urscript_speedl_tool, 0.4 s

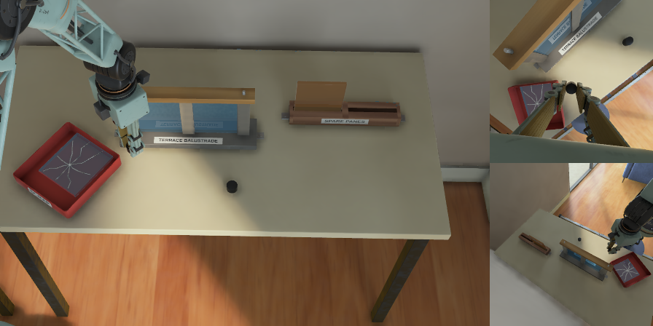R -271 1456 946, 0 100 0, 63 0 -77, 27. Camera 1614, 1 85 52, 100 -1 0

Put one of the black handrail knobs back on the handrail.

speedl(in_tool([0.067, -0.112, -0.210, 0.00, 0.00, -0.49]), a=5)
rq_move(229)
